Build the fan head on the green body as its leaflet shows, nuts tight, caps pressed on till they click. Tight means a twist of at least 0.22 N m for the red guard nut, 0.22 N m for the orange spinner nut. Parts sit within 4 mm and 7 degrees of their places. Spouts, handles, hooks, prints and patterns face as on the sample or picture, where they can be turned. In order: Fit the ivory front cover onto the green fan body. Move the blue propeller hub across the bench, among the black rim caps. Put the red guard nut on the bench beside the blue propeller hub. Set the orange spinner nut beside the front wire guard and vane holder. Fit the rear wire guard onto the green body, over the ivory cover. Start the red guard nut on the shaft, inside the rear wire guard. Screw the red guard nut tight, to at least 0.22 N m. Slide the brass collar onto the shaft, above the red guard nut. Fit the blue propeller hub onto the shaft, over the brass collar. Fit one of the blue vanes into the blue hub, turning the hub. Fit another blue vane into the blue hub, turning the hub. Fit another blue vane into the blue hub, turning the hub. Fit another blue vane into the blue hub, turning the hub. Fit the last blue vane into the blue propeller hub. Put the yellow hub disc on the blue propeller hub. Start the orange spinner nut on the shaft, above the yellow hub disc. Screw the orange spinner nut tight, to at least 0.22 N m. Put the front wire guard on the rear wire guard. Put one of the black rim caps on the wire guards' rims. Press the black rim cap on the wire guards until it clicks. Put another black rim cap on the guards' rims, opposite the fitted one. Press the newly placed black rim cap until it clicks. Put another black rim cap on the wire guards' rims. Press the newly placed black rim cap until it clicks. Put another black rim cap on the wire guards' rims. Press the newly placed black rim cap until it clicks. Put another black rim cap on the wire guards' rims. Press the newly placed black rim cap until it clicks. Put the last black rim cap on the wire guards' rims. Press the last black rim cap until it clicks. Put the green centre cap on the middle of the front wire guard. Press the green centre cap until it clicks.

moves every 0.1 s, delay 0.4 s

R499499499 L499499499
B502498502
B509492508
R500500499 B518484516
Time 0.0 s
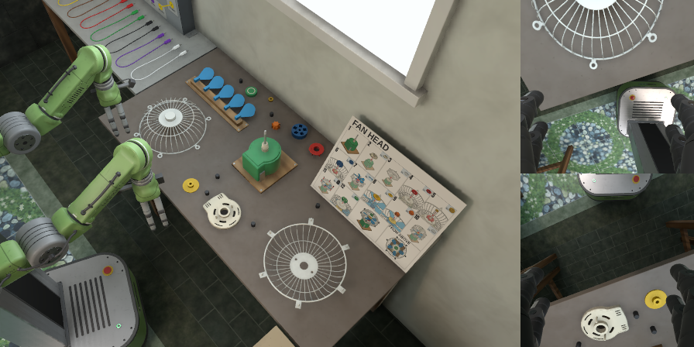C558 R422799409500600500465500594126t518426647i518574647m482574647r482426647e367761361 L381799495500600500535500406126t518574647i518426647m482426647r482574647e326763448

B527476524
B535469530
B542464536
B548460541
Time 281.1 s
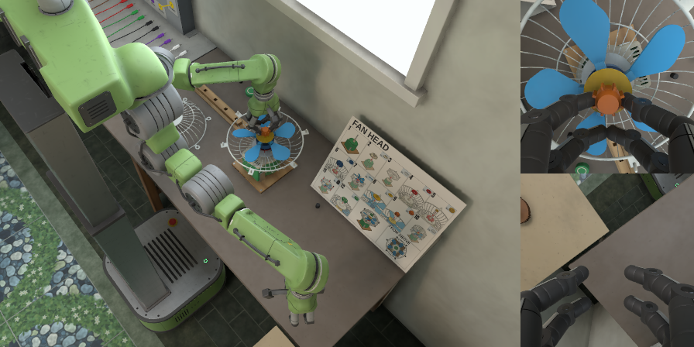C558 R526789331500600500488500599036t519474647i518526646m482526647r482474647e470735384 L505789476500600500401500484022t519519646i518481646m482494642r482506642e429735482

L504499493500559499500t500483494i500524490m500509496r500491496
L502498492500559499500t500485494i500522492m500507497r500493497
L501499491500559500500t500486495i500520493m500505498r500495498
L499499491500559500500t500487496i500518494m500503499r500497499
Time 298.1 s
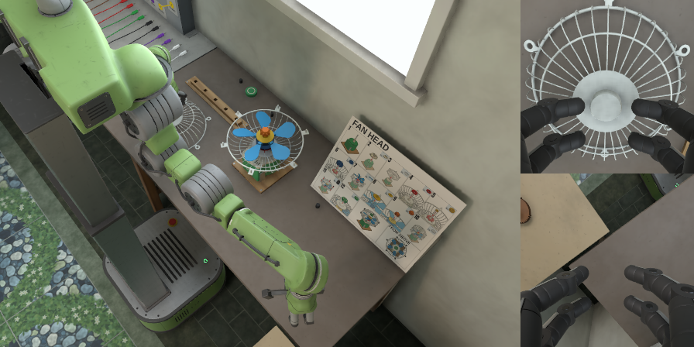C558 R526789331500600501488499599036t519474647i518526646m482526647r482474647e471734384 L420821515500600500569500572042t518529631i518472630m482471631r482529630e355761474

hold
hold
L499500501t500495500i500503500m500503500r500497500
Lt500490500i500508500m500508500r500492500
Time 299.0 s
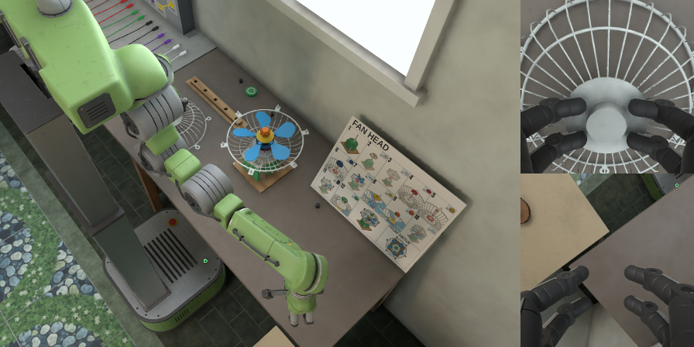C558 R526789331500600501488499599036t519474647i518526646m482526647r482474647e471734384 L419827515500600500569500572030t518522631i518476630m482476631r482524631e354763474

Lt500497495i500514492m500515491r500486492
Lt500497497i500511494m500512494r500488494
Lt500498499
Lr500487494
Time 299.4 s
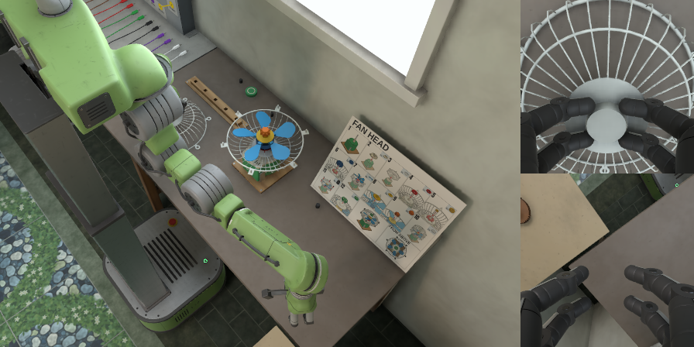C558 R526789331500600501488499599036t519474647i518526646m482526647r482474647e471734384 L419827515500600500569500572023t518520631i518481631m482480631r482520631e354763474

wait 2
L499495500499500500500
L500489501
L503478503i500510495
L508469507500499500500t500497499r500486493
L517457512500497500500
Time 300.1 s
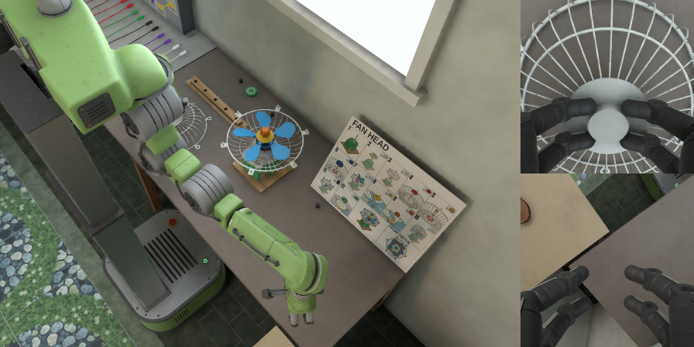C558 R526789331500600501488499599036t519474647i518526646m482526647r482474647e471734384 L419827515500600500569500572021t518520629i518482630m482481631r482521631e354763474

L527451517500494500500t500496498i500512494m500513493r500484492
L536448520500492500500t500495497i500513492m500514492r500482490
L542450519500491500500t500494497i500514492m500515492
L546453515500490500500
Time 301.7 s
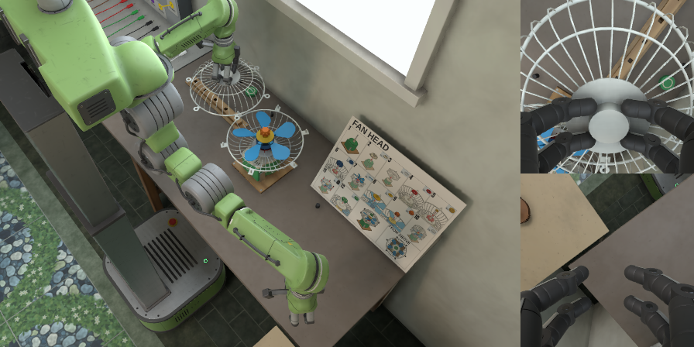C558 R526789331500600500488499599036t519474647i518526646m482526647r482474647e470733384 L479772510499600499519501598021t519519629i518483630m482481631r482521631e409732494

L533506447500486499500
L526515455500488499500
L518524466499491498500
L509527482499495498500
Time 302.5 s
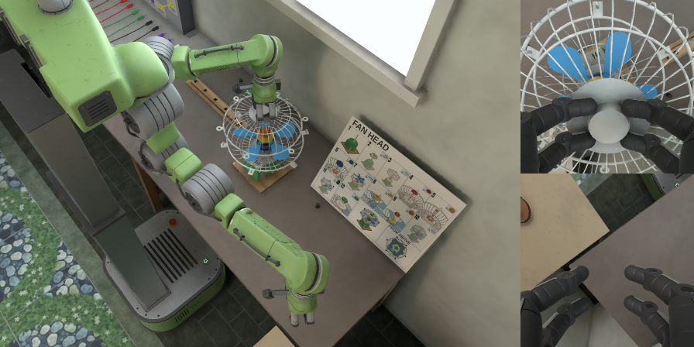C558 R526789331500600501488499599036t519474647i518526646m482526647r482474647e470733384 L506775471499600499481500598021t519519629i518483630m482481631r482521631e430726481

hold
hold
L498501500501500500500
L497502500
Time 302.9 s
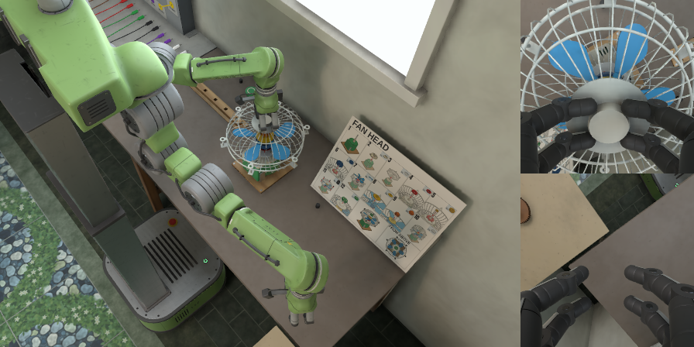C558 R526789331500600500488500599036t519474647i518526646m482526647r482474647e470733384 L506780471500600499481501598021t519519629i518483630m482481631r482521631e430728481

L497503499502499500500
L497503499e500505497
L498503499e500505498
L498504500501500500500e500504499
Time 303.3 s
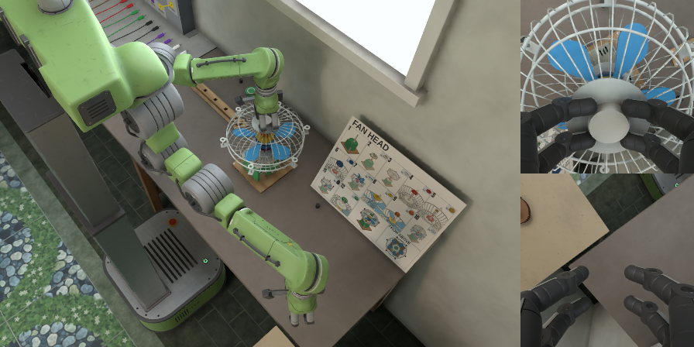C558 R526789331500600501488499599036t519474647i518526646m482526647r482474647e470733384 L506781471500600500481500598021t519519629i518483630m482481631r482521631e430729481

Re501499499 L499503500t500495498i500513493r500481489e501503499
L498505500e500503499
L499504500
L498504500
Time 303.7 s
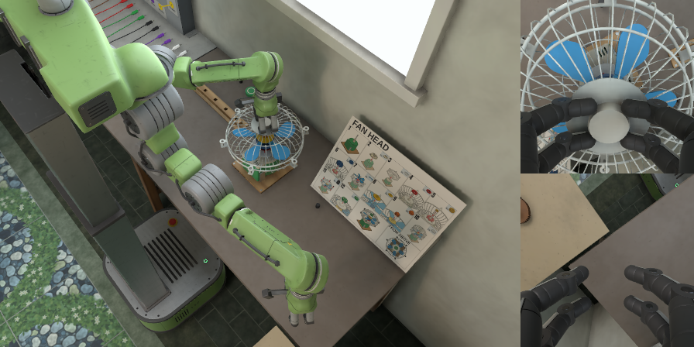C558 R526789331500600500488499599036t519474647i518526646m482526647r482474647e470734384 L506783471500600501480499598021t519519629i518483630m482481631r482521631e429730480

L498504500
L498504500
hold
L499499500500500499500
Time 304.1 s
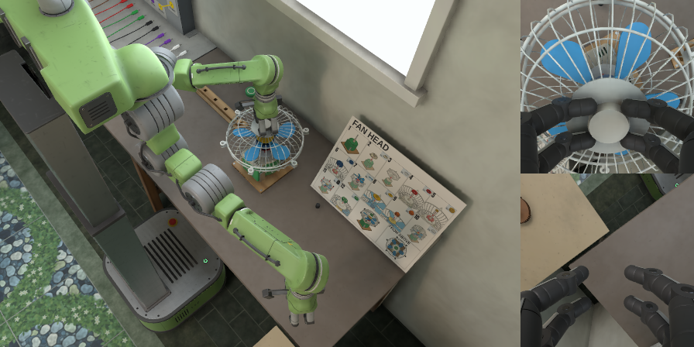C558 R526789331500600500488499599036t519474647i518526646m482526647r482474647e470734384 L506785471500600502480498598021t519519629i518483630m482481631r482521631e430732480

hold
hold
hold
hold
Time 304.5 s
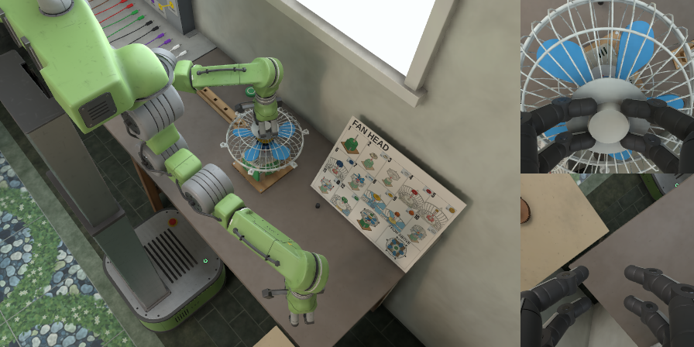C558 R526789331500600501488499599036t519474647i518526646m482526647r482474647e470734384 L506787471500600502480498598021t519519629i518483630m482481631r482521631e429733480

L498498500
hold
hold
L498498500
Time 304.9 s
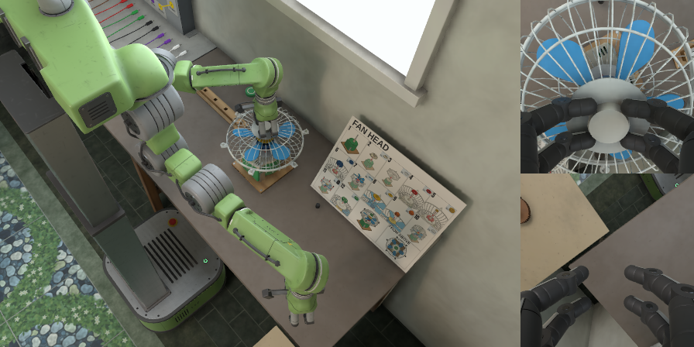C558 R526789331500600501488499599036t519474647i518526646m482526647r482474647e470734384 L506787471500600502480498598021t519519629i518483630m482481631r482521631e429733480

hold
L498498500
R499499503500501500500t500505500i500497501m500496500r500504500 L498499500t500497499i500509496m500510495r500487493
R503501513500505500500i500496501m500495500r500505500 Lt500499500i500502499m500503499r500497499
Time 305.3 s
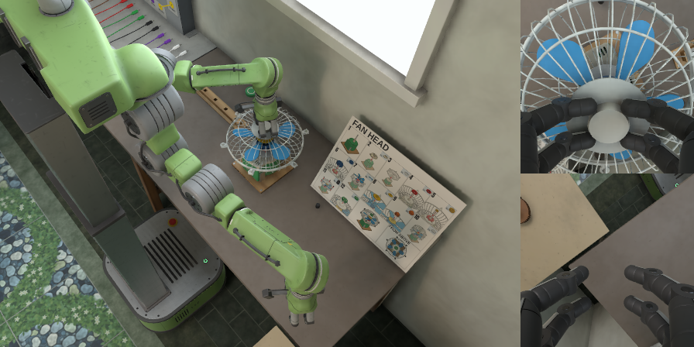C558 R526789331500600501488499599036t519474647i518526646m482526647r482474647e470734384 L506787470500600502480498598020t519519629i518483630m482481631r482521631e429733480

R507503526500510500500t500502499i500498499m500497499r500502499 Lt500501500i500499500m500499500r500501500
R511506541500517500500t500506498i500492498m500492498r500508498 Lt500502500i500498500m500498500r500502500
R512508551500522500500t500501500i500498500m500499500r500501500 L498497501t500503500i500497500m500497500r500502500
R513508556500525500500 L498493501t500503500i500497500m500497500r500503500
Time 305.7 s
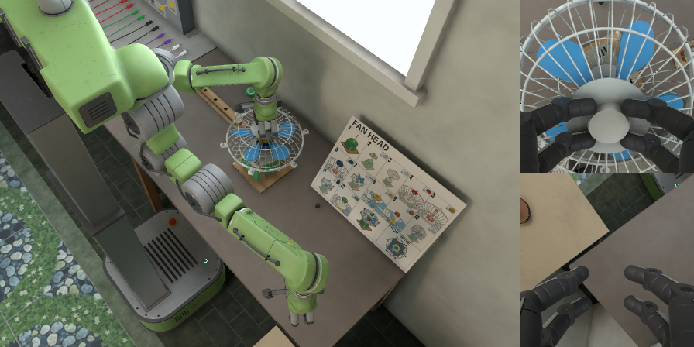C558 R526789331499600500489499599032t519477647i518524647m482524647r482476647e470734385 L506787470501600502480498598021t519519629i518483630m482481631r482521631e429733480

R514508558500527500500e496511523 L498486501t500505500i500493500m500494500r500504500
R514509558501528500500i500501500 L498475501t500504501r500503499
R514510558501528499500 L495467505
R513511557501528499500 L487468517
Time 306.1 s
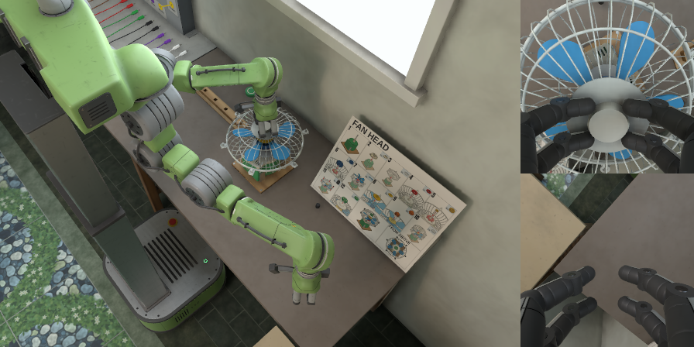C558 R531792349499600500515500599023t519480646i518520646m482519646r482480646e468740394 L506786471501600502480498598025t519522629i518480630m482479631r482523631e429732480

R513510557501528500500 L479475531499500501500
R513510557501528500500 L470487545
R514512558500528500500 L465498555
R514514558500528499500e506507508 L462507559e470516521
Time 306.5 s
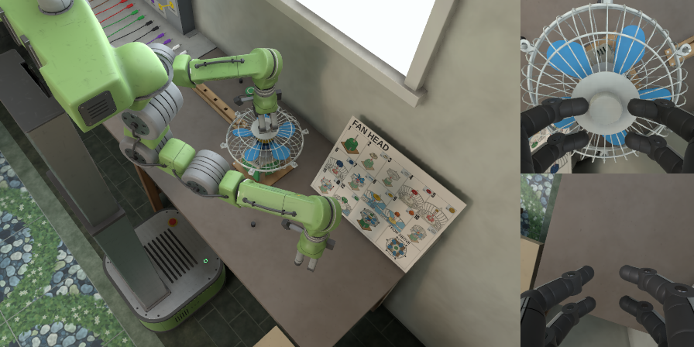C558 R538796373500600500551500586025t519479647i518521647m482521646r482479646e467745403 L505776472501600502480498598036t519526630i518474631m482474631r482526631e428726481

R514517557501527499500e504500509 L462512559e473522519
R514521555501525499500 L463515557500500501500
R513527551500523499500 L463516556
R511535543500519499500 L463517556
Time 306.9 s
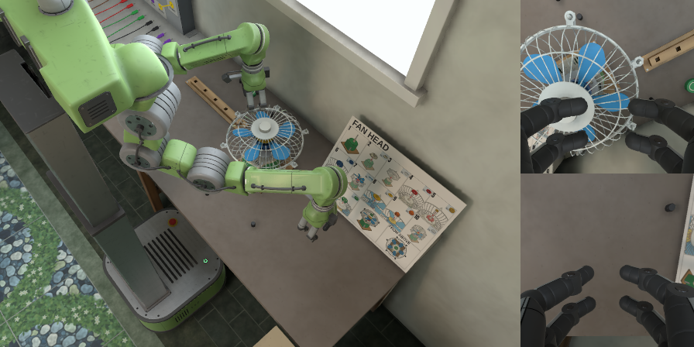C558 R544801396499600499581501559026t519479647i518521647m482521646r482479646e469750409 L493771491501600501480499598036t519526630i518474631m482474631r482526631e416729489

R508539532501514499500 L464518556500500501500
R504533517 L465518554
R501523505501502499500 L468516547
R499511499 L475512536
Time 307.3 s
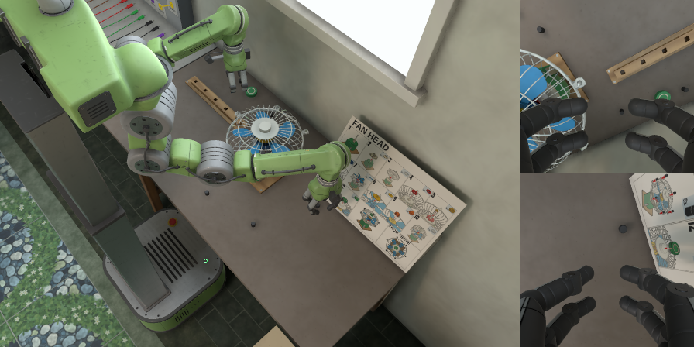C558 R550811418499600499596501529026t519479647i518521647m482521646r482479646e474753415 L479777515501600500480500598036t519526630i518474631m482474631r482526631e405737496

L483508523
R499499499 L492503511
L497501503500500500500
hold
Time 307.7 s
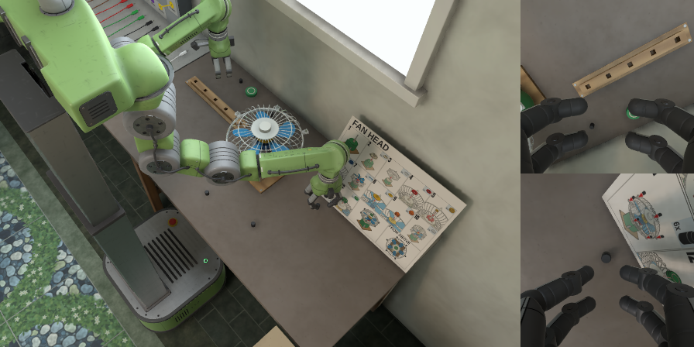C558 R552824425499600500598501520026t519479647i518521647m482521646r482479646e475757416 L466784535500600500480500598036t519526630i518474631m482474631r482526631e400741501

hold
hold
L498499500
R498499499
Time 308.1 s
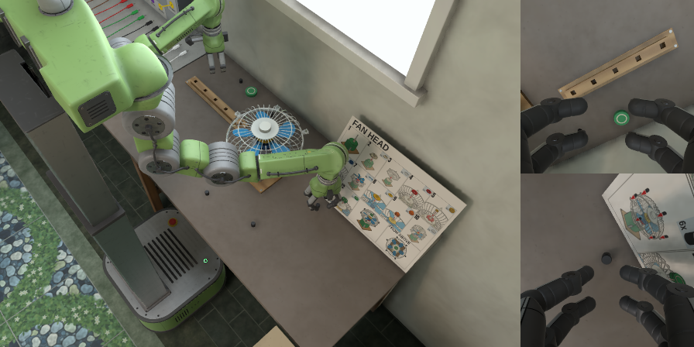C558 R552824425500600500598500520026t519479647i518521647m482521646r482479646e475757416 L463786540500600500480500598036t519526630i518474631m482474631r482526631e399742501

hold
hold
hold
R499508500e501496500
R499517500
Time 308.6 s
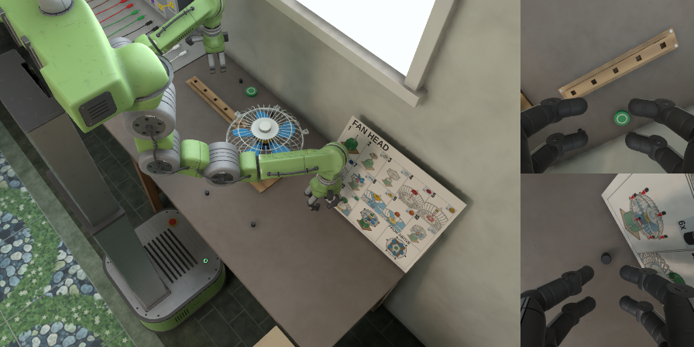C558 R552824425500600500598500520026t519479647i518521647m482521646r482479646e475757416 L463786540500600500480500598036t519526630i518474631m482474631r482526631e399742501

R498523500
R498524501
R498520500
R499513500
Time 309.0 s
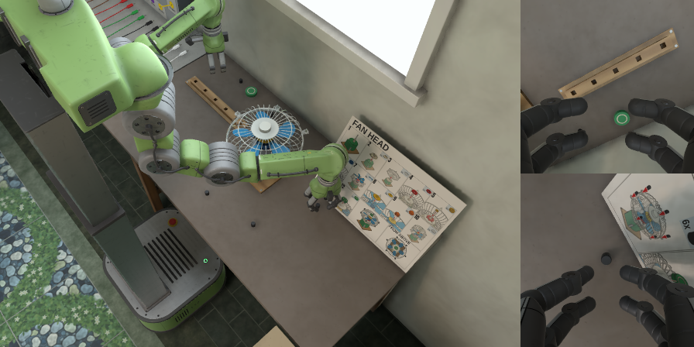C558 R552828425500600500598500520026t519479647i518521647m482521646r482479646e476756416 L464785540500600500480500598036t519526630i518474631m482474631r482526631e399742501

R499506500
hold
R499499500
hold
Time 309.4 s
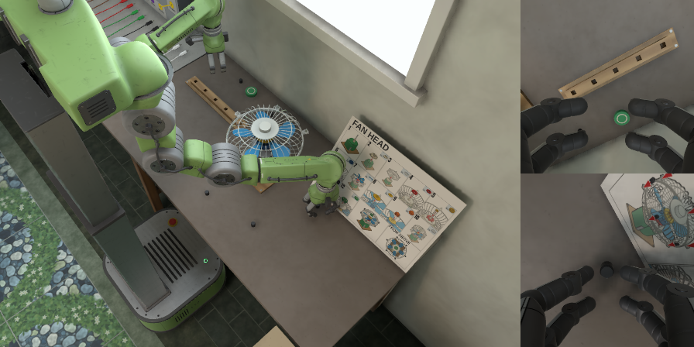C558 R552836425500600500598500520026t519479647i518521647m482521646r482479646e476758417 L464786540500600500480500598036t519526630i518474631m482474631r482526631e399742501

Rt500503500i500497500m500498500r500502500
Rt500505500i500492500m500492500r500508500
Rt500505500i500490500m500490500r500510500
Rt500505500i500495500m500495500r500505500
Rt500505500i500496500m500496500r500504500
Rt500503499i500496499m500496499r500503499
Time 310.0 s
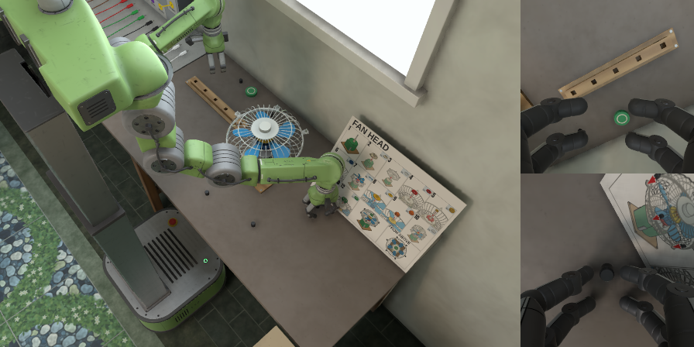C558 R552837425500600500598500520022t519481647i518519647m482520646r482480646e476759417 L464786540500600500480500598036t519526630i518474631m482474631r482526631e399742501

Rt500507497i500487495m500489496r500511496
Rt500511494i500480490m500484492r500516492
Rt500513494i500480490m500485492r500515492
Rt500514494i500479490m500486493r500514493
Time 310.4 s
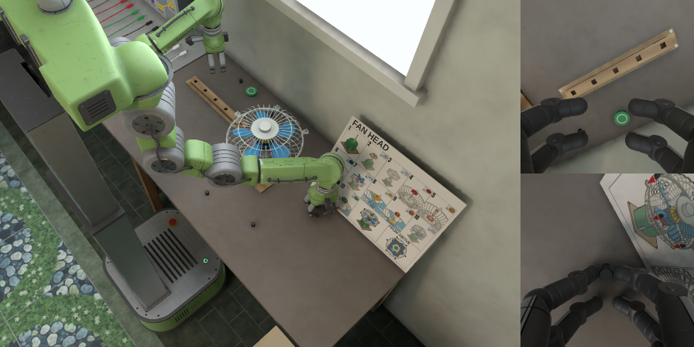C558 R552837425500600500598500520012t519486647i518514647m482512647r482488646e476759417 L464786540500600500480500598036t519526630i518474631m482474631r482526631e399742501

Ri500480491r500513494
hold
hold
R499494500
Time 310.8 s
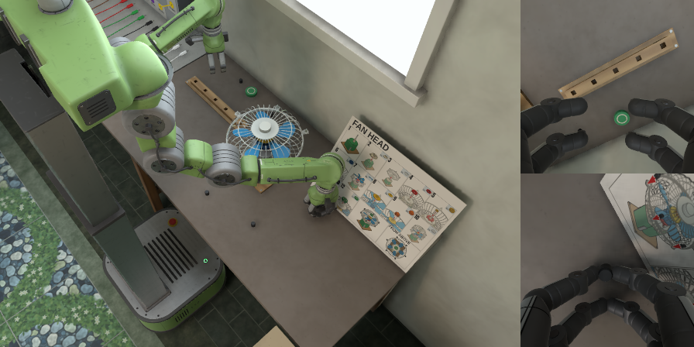C558 R552837425500600500598500520009t519486646i518511646m482505644r482494644e476759417 L464786540500600500480500598036t519526630i518474631m482474631r482526631e399742501

R499487500
R498475501
R495465502500499500500
R491451506500495500500
R486441510499491500500
R482436514499487500500
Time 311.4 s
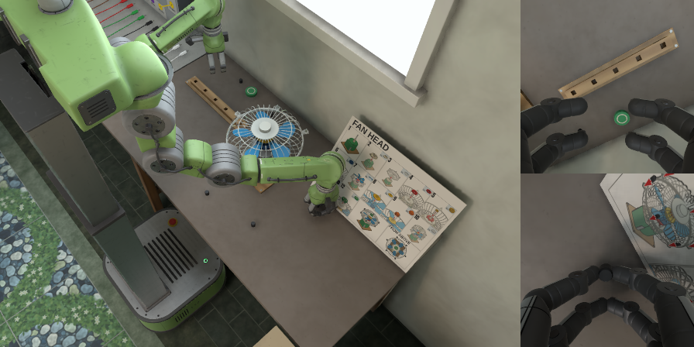C558 R552834425500600500598500520009t519486646i518511646m482505644r482494644e475758416 L464786540500600500480500598036t519526630i518474631m482474631r482526631e399742501

R478437516499485500500
R476440519499482501500
R474443520499481501500e488470504 Le501501501
R475452520499481501500
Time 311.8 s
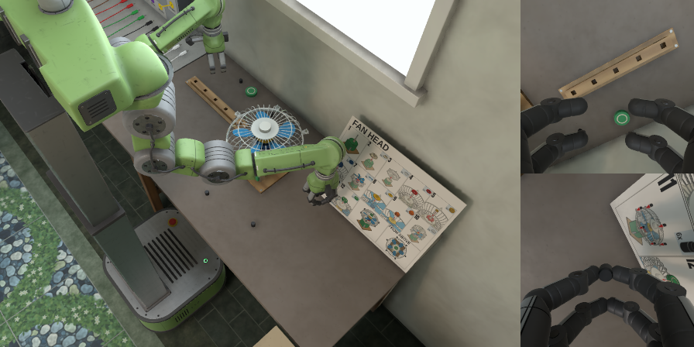C558 R548813428501600499596499528009t519486646i518511646m482505644r482494644e470753417 L464786540500600500480500598036t519526630i518474631m482474631r482526631e399742501

R476463518499483501500e490482504
R480485514499487502500e494499503
R486502510499491501500e495506502
R493516506500495501500e496510501 Le500497500
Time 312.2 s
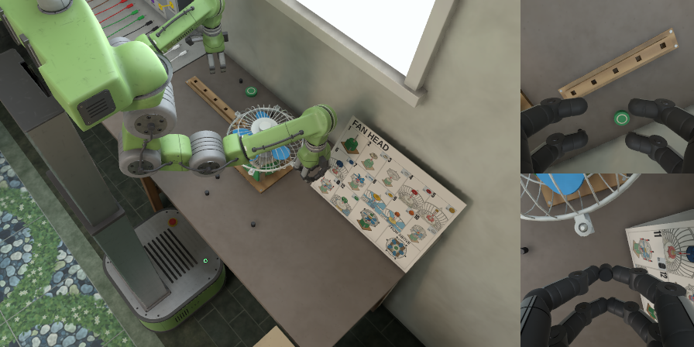C558 R539789435502600499586499551009t519486646i518511646m482505644r482494644e463742419 L463785540500600500480500598036t519526630i518474631m482474631r482526631e399742501

R497519502
R498513500
R498506499
hold
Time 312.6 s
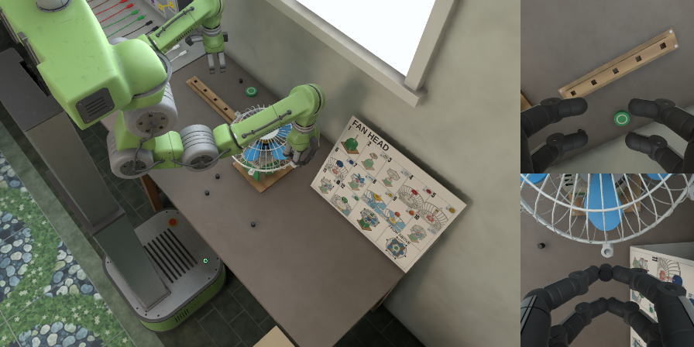C558 R532785441502600497576500565009t519486646i518511646m482505644r482494644e460744419 L463786540500600500480500598036t519526630i518474631m482474631r482526631e399742501

hold
R499499500
R499501500
R499504500
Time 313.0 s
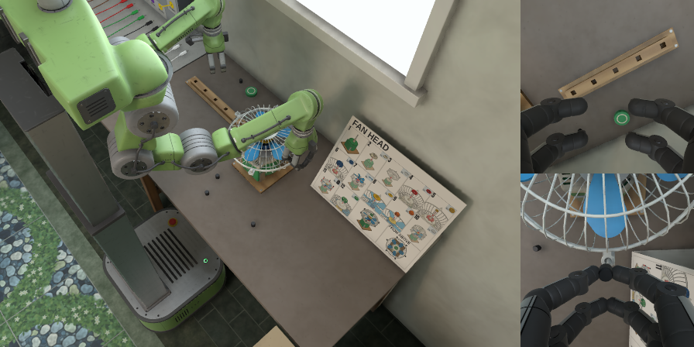C558 R532789441501600498576501565009t519486646i518511646m482505644r482494644e460746419 L464786540500600500480500598036t519526630i518474631m482474631r482526631e399741501

R499505501
R499504501499500500500
R499504501
R499505500
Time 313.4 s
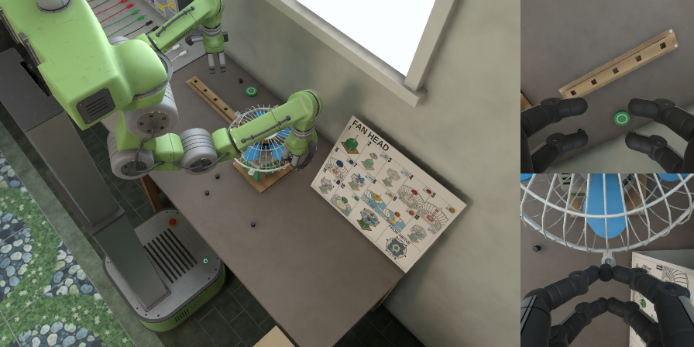C558 R532790441501600498576501565009t519486646i518511646m482505644r482494644e460746419 L463786540500600500480500598036t519526630i518474631m482474631r482526631e399741501

R499505500
R499505500
R499505500
R499505499
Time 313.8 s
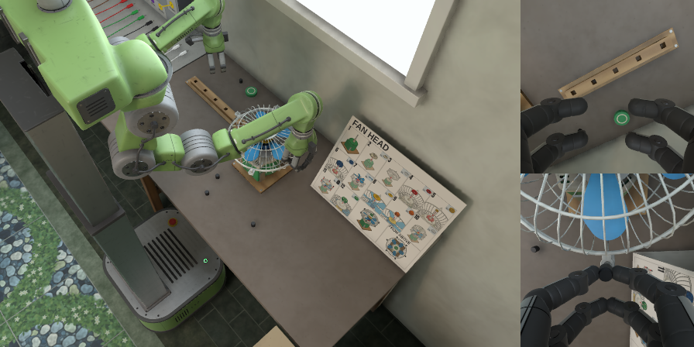C558 R532792441501600497576501565009t519486646i518511646m482505644r482494644e460747419 L463786540500600500480500598036t519526630i518474631m482474631r482526631e399741501

R499505499
R499499500
R499499500
hold
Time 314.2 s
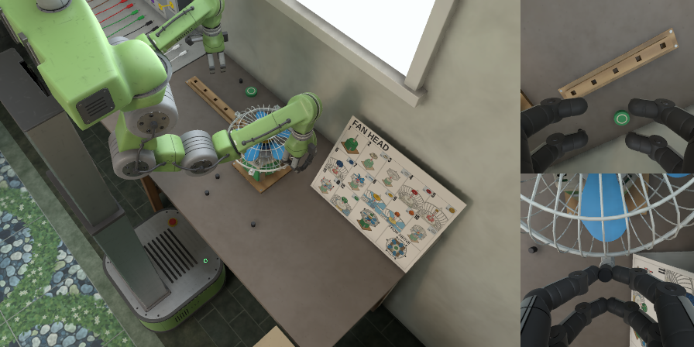C558 R532794441501600497576501565009t519486646i518511646m482505644r482494644e460748419 L463786540500600500480500598036t519526630i518474631m482474631r482526631e399741501

hold
hold
hold
hold
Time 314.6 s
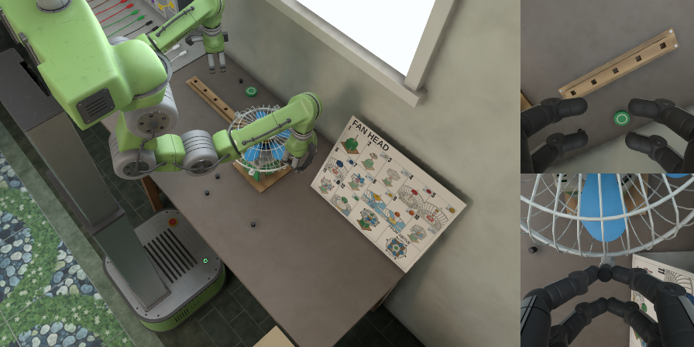C558 R532793442501600497576501565009t519486646i518511646m482505644r482494644e460748419 L464786540500600500480500598036t519526630i518474631m482474631r482526631e399741501

R498502499499500501500
R498503499498500502500
R499505499
R499506499
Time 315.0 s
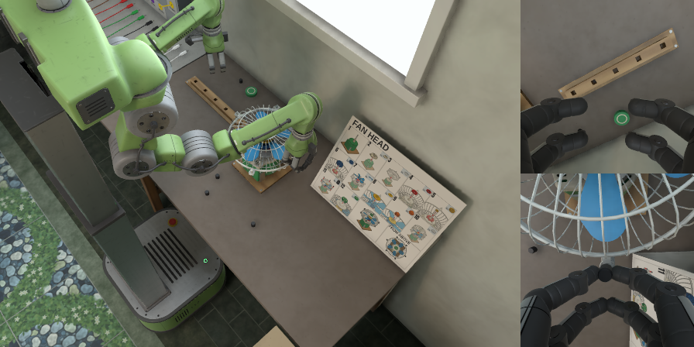C558 R532793442501600497576501565009t519486646i518511646m482505644r482494644e460748419 L463786540500600500480500598036t519526630i518474631m482474631r482526631e399741501

R498505499499500500500t499515494i500481492
hold
hold
R500500500500500500500
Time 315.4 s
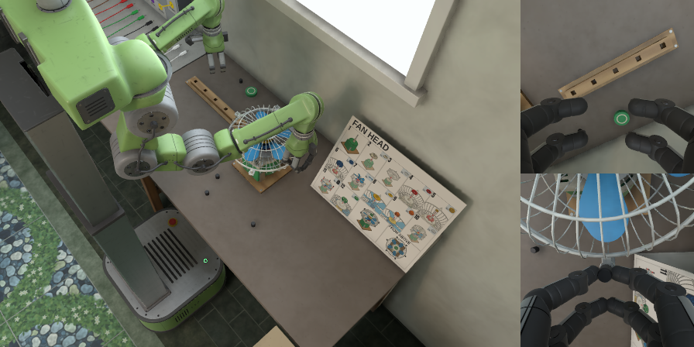C558 R532794442499600496576503565009t519486646i518511645m482505644r482494644e461748420 L463786540500600500480500598036t519526630i518474631m482474631r482526631e399741501

hold
hold
hold
hold
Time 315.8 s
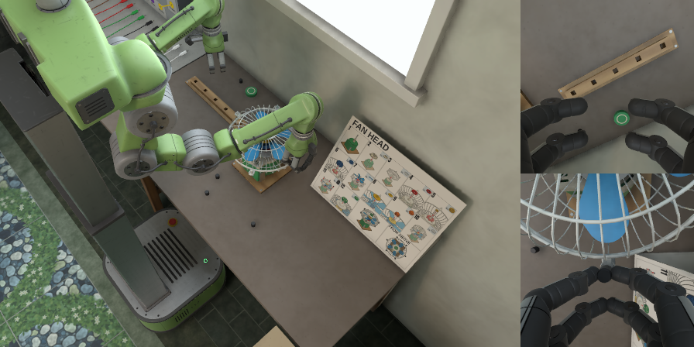C558 R532794442499600496576503565009t518486647i518511646m482505644r482494644e461748420 L463786540500600500480500598036t519526630i518474631m482474631r482526631e399741501

R499499500500500500500
hold
Rr500512494
R499501499t501515493i500481492m500488494
